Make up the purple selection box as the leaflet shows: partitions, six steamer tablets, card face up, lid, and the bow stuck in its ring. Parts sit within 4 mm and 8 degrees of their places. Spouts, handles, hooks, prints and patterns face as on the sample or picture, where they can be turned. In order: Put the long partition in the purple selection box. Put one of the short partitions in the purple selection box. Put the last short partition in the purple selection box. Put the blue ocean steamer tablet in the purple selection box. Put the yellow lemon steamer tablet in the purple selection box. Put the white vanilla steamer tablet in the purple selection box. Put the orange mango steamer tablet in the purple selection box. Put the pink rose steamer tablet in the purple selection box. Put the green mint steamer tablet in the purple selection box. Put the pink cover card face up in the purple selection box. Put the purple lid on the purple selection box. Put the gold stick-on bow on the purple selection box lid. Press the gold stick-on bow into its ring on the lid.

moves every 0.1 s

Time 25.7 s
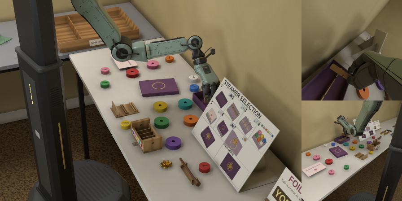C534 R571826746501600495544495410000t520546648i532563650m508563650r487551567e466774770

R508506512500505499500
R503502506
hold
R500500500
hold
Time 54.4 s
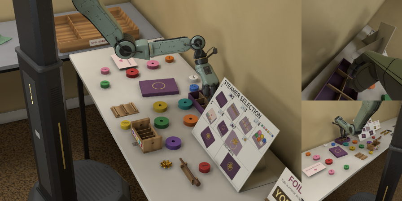C534 R570830755498600504540504409017t520539648i531575651m509574650r487548580e469772772

R499478500
R500482500
R501488500
R500494500
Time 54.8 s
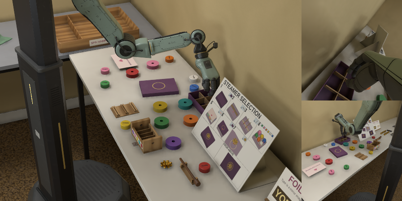C534 R571822755498600504540504409016t520539648i531574650m509574650r487548580e470772772

hold
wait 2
Rt500498500i500502500m499499499
Rt499488503i499515503m498491491
Rt499470503i498533503m498478471
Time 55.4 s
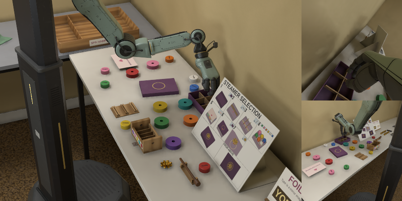C534 R570822755498600504540504409020t519536649i531578651m508571648r487548580e470772772

Rt500458500i495542499m500482454
Rt501461497i491535495m501491455
Rt501475496i491520495m501499473
Rm501498489
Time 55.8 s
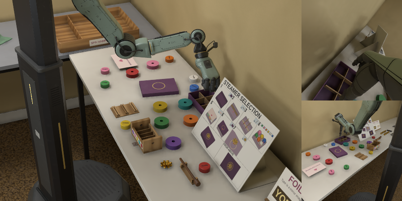C534 R570822755498600504540504409078t520491649i522623649m508553596r487548580e470772772

Rm500500494
hold
R499500502500500499500t500504501i500497501m500501497
R497500505501500497500t500508501i500493502
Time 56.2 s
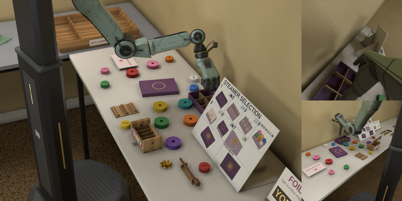C534 R570822755499600504540504409082t520488648i520625648m508553590r487548580e469772772

R493501509502500495500t500511501i500490502
R489501514503501492500t500511500i500489501
R485503520504501489500t500511500i500490500
R481504525505501487500t499511500i499491500
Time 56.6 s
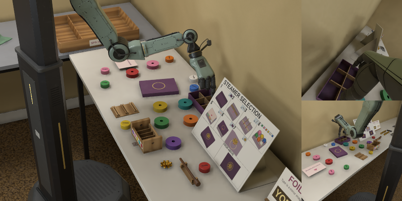C534 R566823761511599508540503408061t520502649i520611651m508552590r487548580e459777773

R479505527505501485500t499511500i499490500
R479505528505501484500t500511500i500490500
R478505528506501484500t500503500i500491500
R478505529506501484500t500502500i500498500
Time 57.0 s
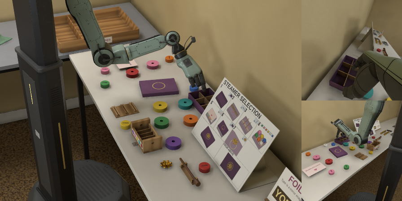C534 R558825774533593515539501408043t520514649i519599650m508552590r487548580e440785773

R479506529506502484500t500503500i500497500
R479506528506502485500t500503500m500500499
R481506526505501486500t501512499i502488499m500500497r500500497
R484505522504500488500t500501500i500499500m500501500r499500500
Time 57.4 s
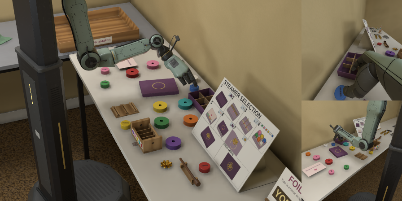C534 R550827786554581521537500407037t520518649i520594650m508552589r487548579e424787771

R489504516504500491500m500500501r500500501
R493503511503501494500i499505500
R496502506502500497500
hold
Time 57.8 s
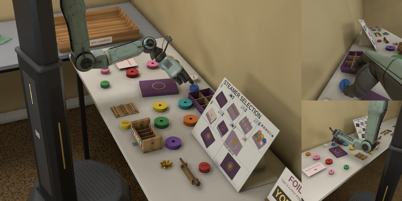C534 R546828792562575524536500407038t519517649i520595650m508552590r487548580e419788769

R500500500500500500500
hold
hold
R504504502
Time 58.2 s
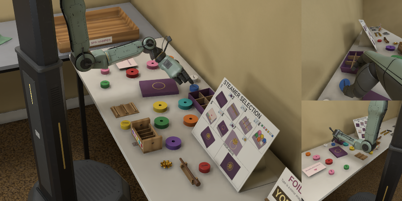C534 R546828792562575524536500407038t519517649i519596650m508552590r487548580e419788769

R508508504
R515515506
R519520507
R515522505
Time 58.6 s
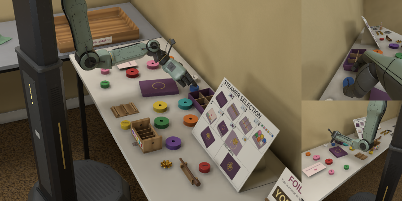C534 R552834794562574524536500407038t519517649i519596650m508552590r487548580e425787772

R508522503
R502518501
R500512500500500499500
hold
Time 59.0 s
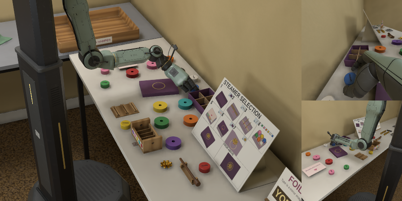C534 R554842795563574524536500407038t519517649i519596650m508552590r487548580e428787773

R500502500
hold
Rt500505500i500496500
Rt500508500i500493500
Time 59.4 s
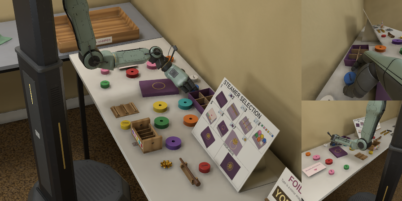C534 R554842795563574524536500407037t519517649i519595650m508552590r487548580e428787773

Rt500511500i500490500
Rt500501500i500499500
Rt500504499i500495499m500500499r500500498
Rt501506499i501493499m500500496r500500496
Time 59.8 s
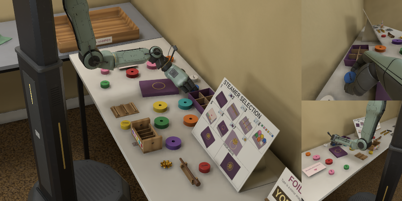C534 R554842795563574524536500407027t519524649i520589650m508552589r487548580e428787773

hold
Rm500500496r500500496
Rt500506499i500494499m500500496r500500497
Rm500500496r500500497
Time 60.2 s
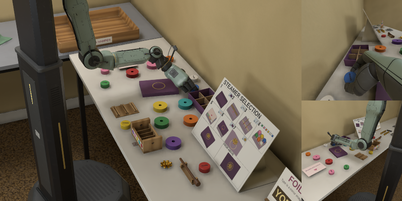C534 R554842795563574524536500407024t520526649i520586650m508552584r487548575e428787773

Rm500500496r500500497
R500497500t500506499m500500496r500501497
R500492500
R501484499m500501498r500501498
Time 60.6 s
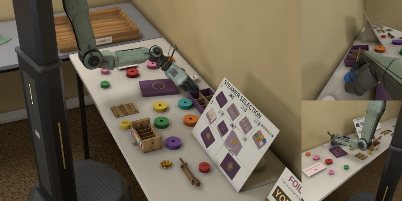C534 R554840795563574524536500407023t519527649i520586650m508553579r487549571e427787773

R502475496
R507471487m500501499r500501498
R514474474500499500500
R520479463
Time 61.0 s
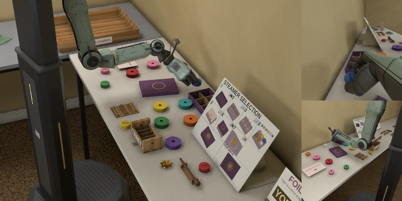C534 R558829789562574524537500407024t519527649i520586650m508554578r487550569e427787772

R523485457500499500500
R524490456500499500500
R525494455
R524499455500499500500
